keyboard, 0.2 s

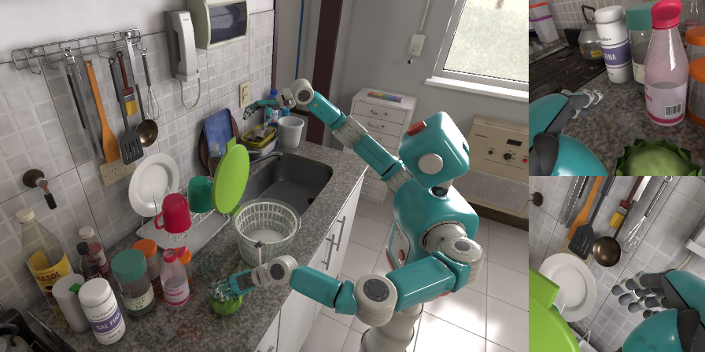R -17 403 884, -45 83 -34, -87 -33 36, 52, tips 10 0 82, 14 62 83, 3 62 83, -8 63 80, -18 62 71. L -67 687 543, -39 74 55, 85 5 53, 63, tips 10 24 71, 14 -86 73, 2 -87 72, -8 -87 70, -20 -82 56. Camera 818, 2 56 83, 100 -3 0

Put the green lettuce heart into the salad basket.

R> f15 L> f16
